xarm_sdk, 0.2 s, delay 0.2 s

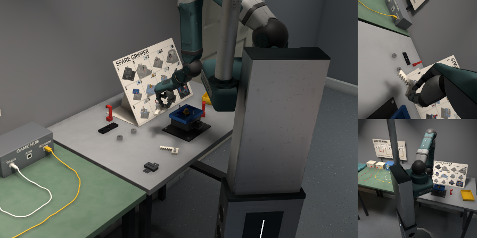R 359 291 145, 26 -11 -96, 44 90 2, 2, tips 15 32 125, 17 55 126, 6 44 67. Base. Camera -1306 515 1017, 86 -15 -49, -14 -99 6
arm.set_servo_cartesian([359.3, 291.2, 145.4, 178.9, 16.0, 153.7])
arm.set_gripper_position(22)
arm.move_thumb(15.3, 32.2, 124.6)
arm.move_index(16.7, 55.2, 125.6)
arm.move_middle(6.4, 44.2, 66.8)
base.move(0.0, 0.0, 0.0)

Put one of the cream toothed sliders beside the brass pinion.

arm.set_servo_cartesian([391.7, 237.0, 159.3, 178.7, 15.4, 143.9])
arm.set_gripper_position(5)
arm.move_thumb(16.1, 37.6, 123.4)
arm.move_index(17.5, 49.6, 123.7)
arm.move_middle(6.4, 44.2, 66.5)
base.move(-0.1, 0.0, 0.0)
